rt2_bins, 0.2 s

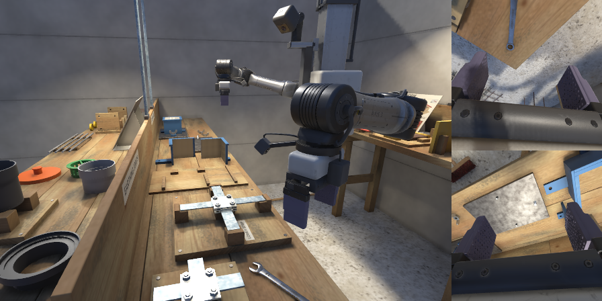R 483 -84 263, 0 0 -100, 0 100 0, 94. L 316 813 174, 0 0 -100, -72 -69 0, 94. Base. Camera 462 1196 394, 1 -96 -29, -100 -1 0

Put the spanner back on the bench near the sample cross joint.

1 128 128 128 128 128 128 0 128 128 128 128 128 128 0 128 128 128
